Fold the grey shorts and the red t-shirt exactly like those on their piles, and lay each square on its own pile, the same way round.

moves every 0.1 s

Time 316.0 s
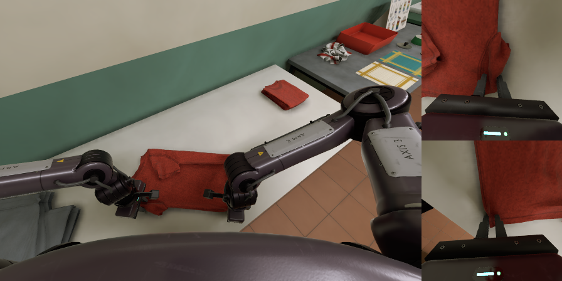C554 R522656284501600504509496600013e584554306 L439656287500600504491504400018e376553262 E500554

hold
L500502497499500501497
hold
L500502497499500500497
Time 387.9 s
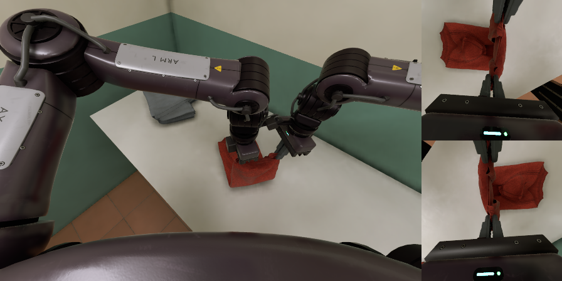C555 R558612315490599494481504598004e620527273 L528612311511599498519496402005e448527307 E500554

hold
R500500498
L499499498
hold
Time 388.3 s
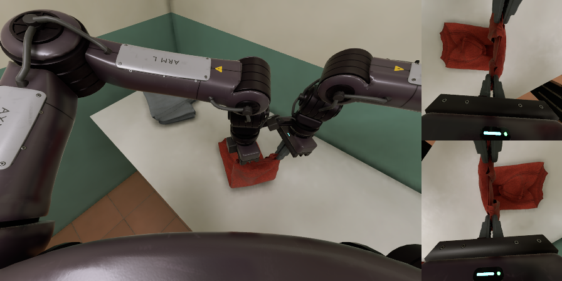C555 R558612315490599494481504598004e620527272 L528612310511599498519496402005e448527307 E500554

hold
hold
hold
Le502493498
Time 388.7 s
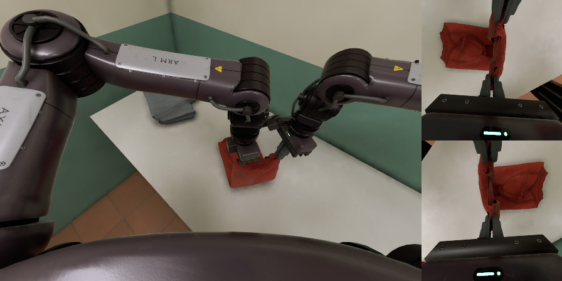C555 R558612315490599494481504598004e620527273 L528612311511599498519496402005e448527307 E500554

Le503487496
Le503485495
R498500504 L498500504499500500500
R497501510499500499500 L497501511
